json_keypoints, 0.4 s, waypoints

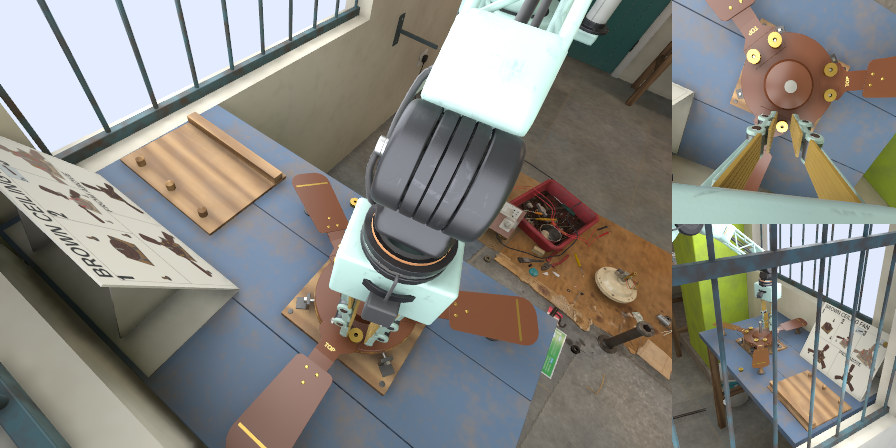R 1013 173 95, 1 0 -100, -31 95 0, 27. Camera 1219 201 610, -53 -27 -81, -59 80 12
{"arm": {"points": [1012.1, 173.4, 214.5, 1020.1, 150.8, 94.6, 1005.6, 195.7, 94.4]}}

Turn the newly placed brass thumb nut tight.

{"arm": {"points": [1036.1, 176.1, 214.7, 1043.6, 153.8, 94.8, 1029.4, 198.0, 94.6]}}
